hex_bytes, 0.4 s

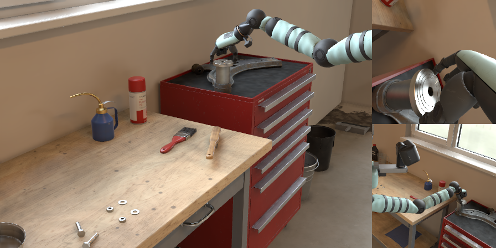R 151 485 1945, 0 90 44, -99 -7 15, 51, tips 11 3 124, 25 94 126, 5 45 63, -12 43 56, -28 40 51. Base. Camera 677, 0 37 93, 100 1 0

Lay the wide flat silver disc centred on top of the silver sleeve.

7F78057FB8008008009A679D5E1859833A3D85A800800800800800800800800800800800800
